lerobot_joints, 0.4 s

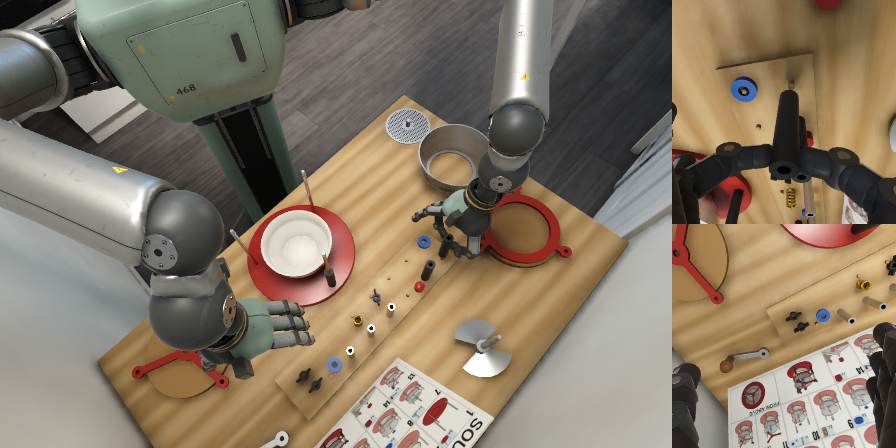R joints 126 9 -124 76 -72 41 64, 604 -77 284, 0 0 -100, 0 100 0, 126, tips 0 -75 145, 23 74 147, 0 74 147, -23 74 147. L joints 111 61 -124 103 -62 16 -39, 517 322 106, 3 -25 -97, 99 14 0, 13, tips 0 17 128, 23 -84 142, 0 -14 130, -23 -77 145. Torso joints 778. Base. Camera 745 38 873, -42 10 -90, 37 92 -7
{"right_j1.pos": 125.7, "right_j2.pos": 8.5, "right_j3.pos": -123.6, "right_j4.pos": 76.1, "right_j5.pos": -72.0, "right_j6.pos": 40.6, "right_j7.pos": 63.5, "right_grip.pos": 100, "right_thumb_x.pos": 0.0, "right_thumb_y.pos": -75.3, "right_thumb_z.pos": 145.1, "right_index_x.pos": 23.0, "right_index_y.pos": 73.6, "right_index_z.pos": 146.7, "right_middle_x.pos": 0.0, "right_middle_y.pos": 73.6, "right_middle_z.pos": 146.7, "right_ring_x.pos": -23.0, "right_ring_y.pos": 73.6, "right_ring_z.pos": 146.7, "left_j1.pos": 111.3, "left_j2.pos": 60.6, "left_j3.pos": -123.7, "left_j4.pos": 103.3, "left_j5.pos": -61.7, "left_j6.pos": 16.0, "left_j7.pos": -38.9, "left_grip.pos": 11, "left_thumb_x.pos": 0.0, "left_thumb_y.pos": 17.2, "left_thumb_z.pos": 128.3, "left_index_x.pos": 23.0, "left_index_y.pos": -84.2, "left_index_z.pos": 142.4, "left_middle_x.pos": 0.0, "left_middle_y.pos": -14.0, "left_middle_z.pos": 130.4, "left_ring_x.pos": -23.0, "left_ring_y.pos": -77.4, "left_ring_z.pos": 144.6, "t1.pos": 778.2, "forward.pos": 0.0, "left.pos": 0.0, "turn_left.pos": 0.0}

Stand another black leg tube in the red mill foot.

{"right_j1.pos": 125.7, "right_j2.pos": 8.6, "right_j3.pos": -123.6, "right_j4.pos": 76.1, "right_j5.pos": -72.0, "right_j6.pos": 40.6, "right_j7.pos": 63.5, "right_grip.pos": 100, "right_thumb_x.pos": 0.0, "right_thumb_y.pos": -75.3, "right_thumb_z.pos": 145.1, "right_index_x.pos": 23.0, "right_index_y.pos": 73.6, "right_index_z.pos": 146.8, "right_middle_x.pos": 0.0, "right_middle_y.pos": 73.6, "right_middle_z.pos": 146.8, "right_ring_x.pos": -23.0, "right_ring_y.pos": 73.6, "right_ring_z.pos": 146.8, "left_j1.pos": 116.0, "left_j2.pos": 58.6, "left_j3.pos": -121.9, "left_j4.pos": 111.6, "left_j5.pos": -67.5, "left_j6.pos": 20.8, "left_j7.pos": -50.7, "left_grip.pos": 0, "left_thumb_x.pos": 0.0, "left_thumb_y.pos": 11.3, "left_thumb_z.pos": 125.3, "left_index_x.pos": 23.0, "left_index_y.pos": -77.3, "left_index_z.pos": 145.1, "left_middle_x.pos": 0.0, "left_middle_y.pos": -4.1, "left_middle_z.pos": 125.8, "left_ring_x.pos": -23.0, "left_ring_y.pos": -77.2, "left_ring_z.pos": 144.6, "t1.pos": 778.2, "forward.pos": 0.0, "left.pos": 0.0, "turn_left.pos": 0.0}
